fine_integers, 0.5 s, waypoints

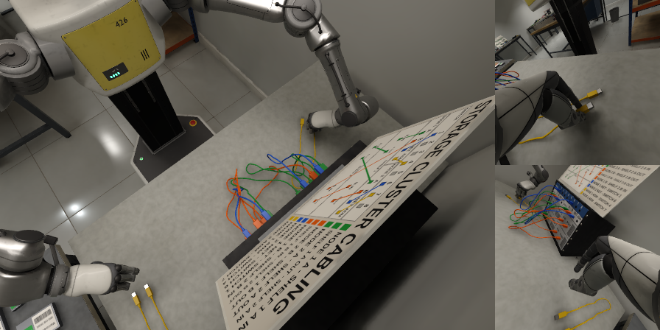R 621 -347 192, 13 21 -97, 66 71 25, 8, tips 16 34 134, 17 68 135, 7 47 80, -11 43 71. L 593 442 40, -10 10 -99, 69 73 0, 1, tips 16 -38 134, 18 -62 135, 7 -48 71, -11 -45 62. Base. Camera 829 -98 941, -29 24 -93, 65 76 -1
62092,-34728,19243,11197,28614,3863,771,1577,3363,13418,1665,6823,13543,677,4687,7979,-1070,4347,7090,59295,44246,4037,-11094,-27943,-819,81,1644,-3773,13411,1762,-6158,13534,683,-4789,7120,-1064,-4461,6226,0,0,0

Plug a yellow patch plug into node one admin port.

62082,-34774,19248,11197,28614,3873,809,1502,3273,13415,1697,6880,13587,669,4763,7985,-1068,4361,7028,59236,44951,6037,-11090,-27937,-805,0,1929,-6400,12344,2206,-3663,12357,687,-4895,6785,-1065,-4648,6038,-3,51,4
